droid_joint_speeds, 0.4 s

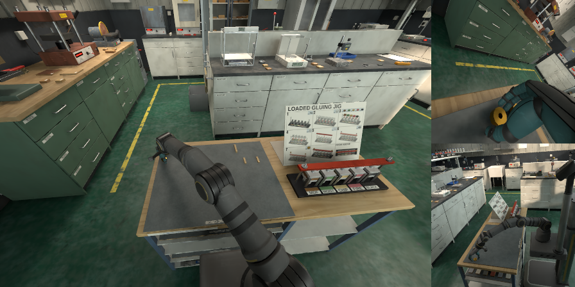R joints -31 61 5 46 -10 36 8, 609 363 25, 0 0 -100, 87 50 0, 38, tips 13 14 105, 17 64 106, 3 64 105. Torso joints 373. Base. Camera 23 151 632, 74 -8 -67, -10 -99 0

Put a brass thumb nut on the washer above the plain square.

[0.00, 0.00, 0.00, 0.00, 0.00, 0.00, 0.00, 0.66, 0.000, 0.011, 0.000, 0.000, -0.016, 0.002, 0.000, -0.012, 0.000, 0.000, 0.000, 0.000, 0.000]
